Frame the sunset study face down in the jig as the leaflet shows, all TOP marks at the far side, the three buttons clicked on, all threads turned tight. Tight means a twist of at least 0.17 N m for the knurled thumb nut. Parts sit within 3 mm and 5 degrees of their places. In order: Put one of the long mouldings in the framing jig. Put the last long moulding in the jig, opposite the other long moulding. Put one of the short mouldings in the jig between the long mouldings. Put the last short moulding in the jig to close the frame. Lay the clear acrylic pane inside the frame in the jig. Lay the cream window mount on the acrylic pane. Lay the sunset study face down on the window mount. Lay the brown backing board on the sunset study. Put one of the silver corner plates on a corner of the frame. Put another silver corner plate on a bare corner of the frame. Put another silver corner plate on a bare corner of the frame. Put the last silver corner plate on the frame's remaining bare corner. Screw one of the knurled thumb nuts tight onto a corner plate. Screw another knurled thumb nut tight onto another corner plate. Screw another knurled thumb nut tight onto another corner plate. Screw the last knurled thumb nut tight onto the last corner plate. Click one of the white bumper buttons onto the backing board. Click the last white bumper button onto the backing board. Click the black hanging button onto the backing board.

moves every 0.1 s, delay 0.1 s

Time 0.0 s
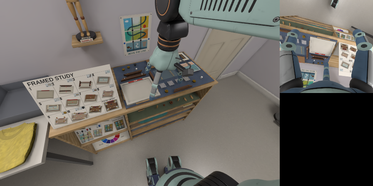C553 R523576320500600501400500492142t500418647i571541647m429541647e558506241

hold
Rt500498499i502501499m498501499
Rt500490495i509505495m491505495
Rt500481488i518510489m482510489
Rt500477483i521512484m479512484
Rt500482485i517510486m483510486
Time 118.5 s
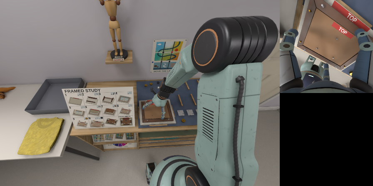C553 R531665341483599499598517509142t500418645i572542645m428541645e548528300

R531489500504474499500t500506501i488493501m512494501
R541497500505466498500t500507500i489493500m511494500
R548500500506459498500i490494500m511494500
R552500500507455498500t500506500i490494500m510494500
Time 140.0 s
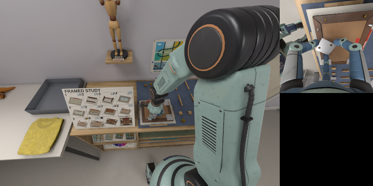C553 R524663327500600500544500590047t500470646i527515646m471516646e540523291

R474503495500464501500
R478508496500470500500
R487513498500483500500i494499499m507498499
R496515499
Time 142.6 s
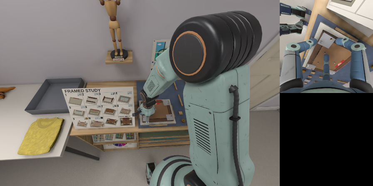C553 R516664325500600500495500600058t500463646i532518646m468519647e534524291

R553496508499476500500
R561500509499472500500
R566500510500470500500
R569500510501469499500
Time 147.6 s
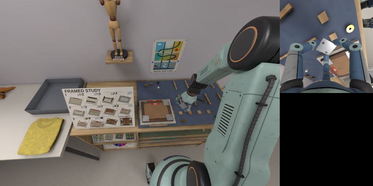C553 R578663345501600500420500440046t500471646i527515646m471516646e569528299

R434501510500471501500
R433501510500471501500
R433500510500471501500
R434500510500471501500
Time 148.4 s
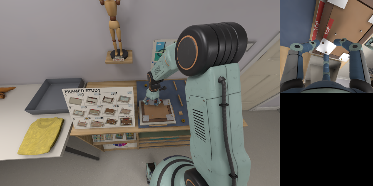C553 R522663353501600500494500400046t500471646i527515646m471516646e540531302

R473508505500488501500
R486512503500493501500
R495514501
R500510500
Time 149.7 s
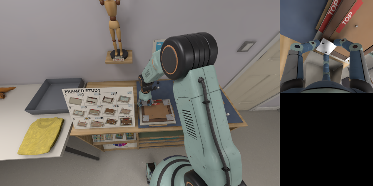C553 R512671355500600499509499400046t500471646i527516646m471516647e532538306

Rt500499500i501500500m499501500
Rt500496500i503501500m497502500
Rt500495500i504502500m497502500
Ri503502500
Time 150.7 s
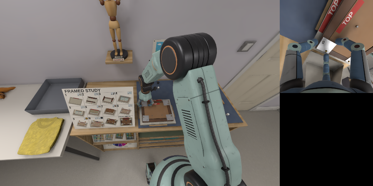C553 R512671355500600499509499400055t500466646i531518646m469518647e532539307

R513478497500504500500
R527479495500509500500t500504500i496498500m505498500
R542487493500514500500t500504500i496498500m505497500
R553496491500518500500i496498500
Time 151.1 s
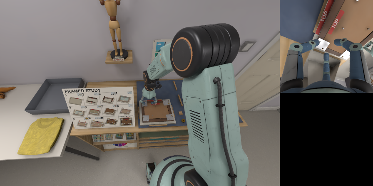C553 R523661353500600500497500400044t500471646i527516646m474515647e540531301

R562500489500521499500t500501500i499499500m501499500
R566500488500523499500t500504499i495497498m506497498
R568500487500524500500t500499500i500500501m501500500
R568500487499524500500t500503499i496498499m505498498
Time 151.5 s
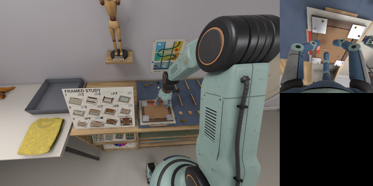C553 R552661348499600501463500407036t500474646i523513646m478513646e554527299

R567500488499523499500t500503499i496498499m504497499
R569500488500523499500t500500501i500500501m498501501
R568500488500523499500t500498501i502501501
R568500488499524499500i502501501
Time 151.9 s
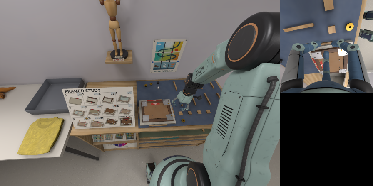C553 R578661343499600501437500423034t500475646i522513646m479512646e565526297

R568500489499524499500
R568500489500523498500
R568501489500523498500
R569501488499523499500
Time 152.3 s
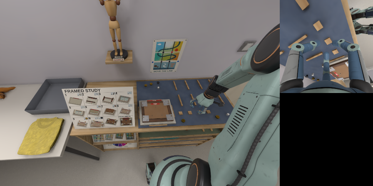C553 R611661338500600501411500454038t500473647i523513647m477514647e583528294

R567500488499523499500
R563501490500522499500
R554503491500518499500
R542506493500514499500
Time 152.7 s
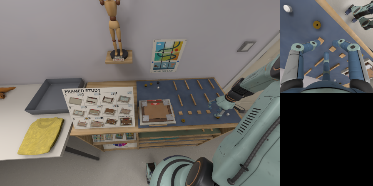C553 R636661333499600500402499482038t500473647i523513647m477514647e594532292

R525511496500509499500
R511515499
R503511500
hold
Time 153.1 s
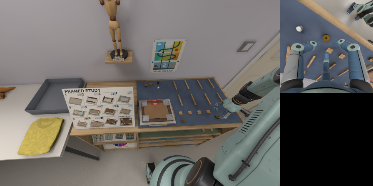C553 R645666332500600500400500492038t500473647i523513647m477514647e602538293

hold
hold
R501505499
R502512498
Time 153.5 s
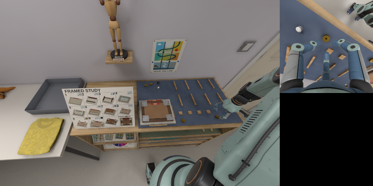C553 R645667332500600500400500492038t500473647i523513647m477514647e603538293

R503518497
R502521497500501500500
R501518498
R500513499500500500500
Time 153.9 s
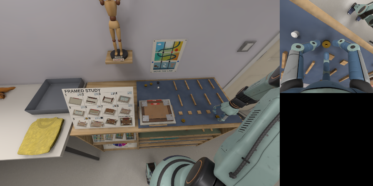C553 R646675330500600500400500493038t500473647i523513647m477514647e606543295

R500506500
hold
R500500500
Rt500512500i490494500m511494500
hold
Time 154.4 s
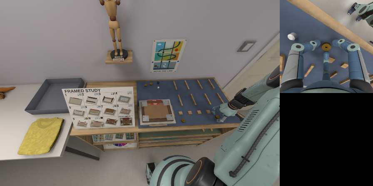C553 R646677330500600500400500493038t500473647i523513647m477514647e607545296

Rt500509500i492496500m508495500
Rt500502498i496497497m505497497
Rt500506496i491495494m509495494
Rt500510495i487492492m514492492
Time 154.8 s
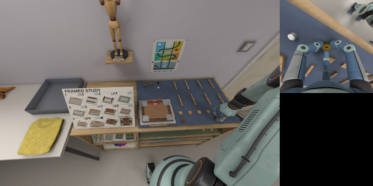C553 R646677330500600500400500493022t500482647i517510647m484510648e607545296

Rm512493493
hold
Rt500509496
Rm512494494
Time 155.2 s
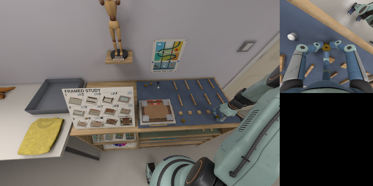C553 R646677330500600500400500493019t500482646i515509646m485508646e607545296

hold
R500496500
R500488500
R497477500500499500500
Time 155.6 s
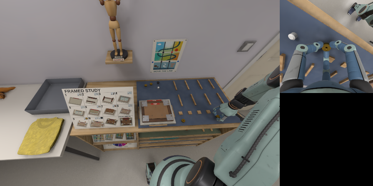C553 R646675330500600500400500493019t500482646i515509646m485508646e606543295

R491468499500497500500
R480470498500493500500
R466481498500488500500
R453492497499483500500i489493494
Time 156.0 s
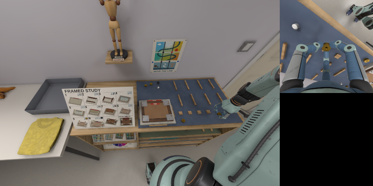C553 R640664330500600500401501485019t500482646i515509646m485508646e600536292

R444498497499479500500
R439500496500478501500
R437500495500477501500
R437500495500477501500
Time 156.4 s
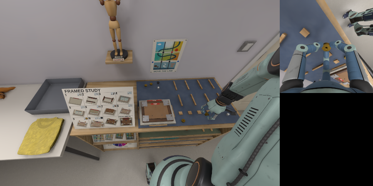C553 R615663328501600500411501455019t500482646i516509646m485508646e588528291

R437500496500477501500
R437500496500477501500
R437500496500478501500
R437500496500478501500
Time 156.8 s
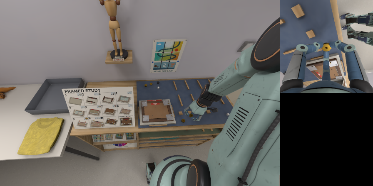C553 R587663326501600500432501427019t500482646i516509646m485508646e573523291

R439500496500478501500t500509495i490492494
R446500497500480501500
R456500497500484501500
R468501498500489501500
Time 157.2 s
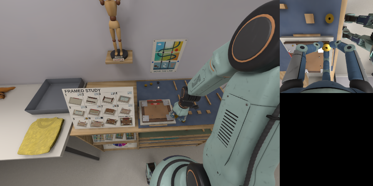C553 R562663324501600500458501409019t500482645i516508646m485509646e560520290

R481504500500493501500
R490505500
hold
hold
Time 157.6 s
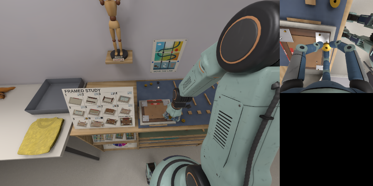C553 R554664324500600500466500406019t500482645i516508646m485509646e555521291

R500500500
hold
R500503500
R500508500
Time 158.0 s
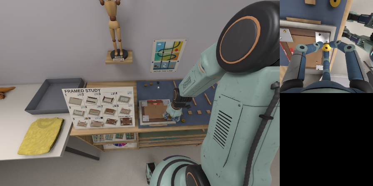C553 R554665324500600500466500406019t500482645i516508646m485509646e555521291

R500510500
R500508500
R500506500
R500505500
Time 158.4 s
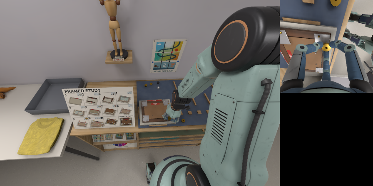C553 R554668323500600500466500406019t500482645i516508646m485509646e555523294

R500503500
hold
hold
hold
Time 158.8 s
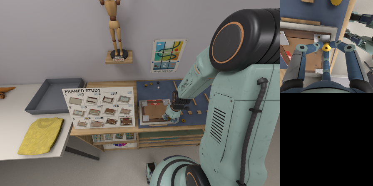C553 R554669324500600500466500406019t500482645i516508645m485509646e555524296

R501500500500522500500t500511495i488492494m514492493
R501500500500545500500i487492493m514492492
R501500500499554500500
R500500500499554500500
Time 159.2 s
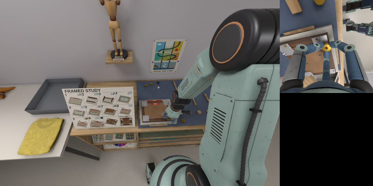C553 R554669324500600500430500429019t500483645i516508645m485509646e555524296

R500500500500555499500
R501500500500554499500
R500500500500553500500
R500500500500554500500
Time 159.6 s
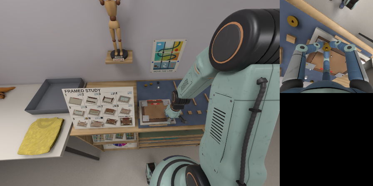C553 R554670324500600500400500503019t500483645i516508645m485509646e555524296

R501500500500554500500
R500500500500554500500
R500500500500554500500
R500500500500554500500
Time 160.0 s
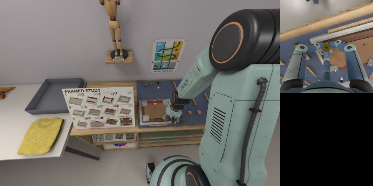C553 R554670324500600500433500575019t500483645i516508646m485509646e555524296

R500500500500554500500
R500500500500554500500i485493493m512491493
R500500500500554500500
R500500500500554500500
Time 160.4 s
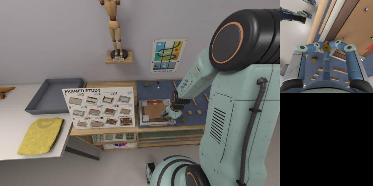C553 R554670323500600500509500600019t500483645i516508646m485509646e555524296

R500500500500554500500
R500500500500553500500
R500500500500554500500
R500500500500554500500
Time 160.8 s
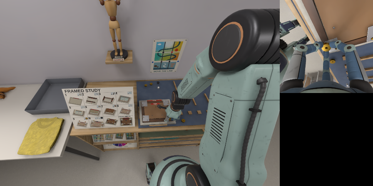C553 R554670323500600500579500561019t500482645i515509646m485508646e555524296

R501500500500554500500
R501500500500553500500
R500500500500553500500
R500500500500554500500
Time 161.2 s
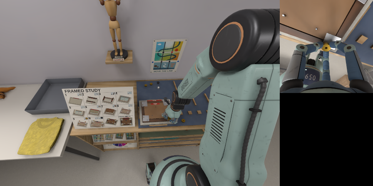C553 R554670323500600500599500484019t500482645i515509646m484508646e555524296

R500500500500554499500i487492493m514493493
R500500500500554499500
R500500500500554500500
R501500500500550500500t500509496i490494495m511494495
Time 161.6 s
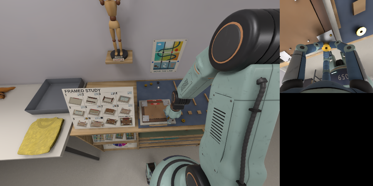C553 R554670323500600500547500412019t500482645i515508646m484508646e555524296

R500500501500531500500t500503499i497498499m504498499
R500500501500511500500t500499500i501501500m499500500
Rt500497500i502501500m497501500
Rt500497500i502501500
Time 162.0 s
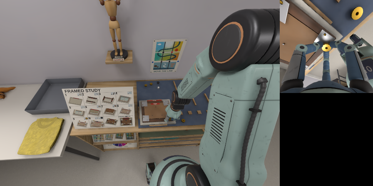C553 R554670324500600500521500402022t500481646i516509646m483509647e555524296

hold
hold
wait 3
R500500500500477500500
R500500500500454500500
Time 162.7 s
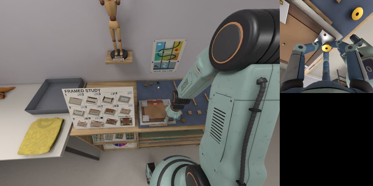C553 R554670324500600500521500402026t500479646i518510646m481510646e555524296

R500500499500446500500t500499500i501501500m499501500
R500500499500446500500i502501500m499502500
R500500500500446500500t500498501
R500500500500445500500i502501500m499501500
